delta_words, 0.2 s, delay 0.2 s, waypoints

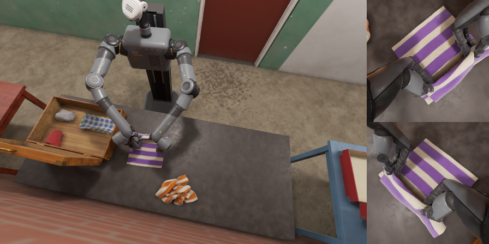R -275 1197 371, 22 69 68, 20 66 -73, 3, tips 16 31 124, 24 49 125, 6 51 125, -13 47 121. L -130 1196 348, -2 70 71, 25 -68 69, 0, tips 16 -35 124, 24 -51 125, 6 -50 126, -13 -48 121. Base. Camera 1999, 2 92 39, 100 -3 0

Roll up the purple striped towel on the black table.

R left 2 down 2 near 9 tipleft 1 close 3t507543478i498474486m500486492r500500500 L down 3 near 10 tipnear 1 tipright 1t507455476i498527486m500515492r500500500 B500500499
